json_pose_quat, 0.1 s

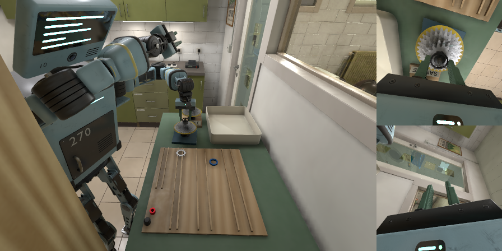R 322 356 579, 3 100 2, -54 0 84, 29. L 334 425 140, 0 0 -100, -92 -39 0, 42. Base. Camera 715 -392 688, -34 76 -55, 91 41 1
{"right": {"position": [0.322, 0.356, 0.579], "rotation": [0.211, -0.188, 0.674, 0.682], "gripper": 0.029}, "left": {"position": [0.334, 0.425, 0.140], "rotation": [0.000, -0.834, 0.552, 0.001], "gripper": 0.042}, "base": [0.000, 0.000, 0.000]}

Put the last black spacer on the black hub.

{"left": {"position": [0.333, 0.425, 0.136], "gripper": 0.034}}
